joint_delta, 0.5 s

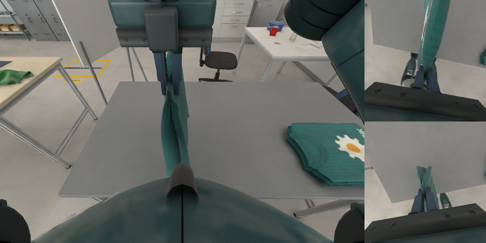R joints 116 -5 -93 43 -69 106 50, 526 23 1225, 0 -1 -100, -1 -100 1, 7. L joints 122 20 -82 106 -56 99 91, 312 20 1223, 1 0 -100, -1 -100 0, 9. Torso joints 438. Base. Head 0 49. Camera 108 0 1364, 66 0 -75, 0 -100 0

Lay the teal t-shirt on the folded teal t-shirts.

R500502500503500500501499 L501499500500501500501495 B499482500
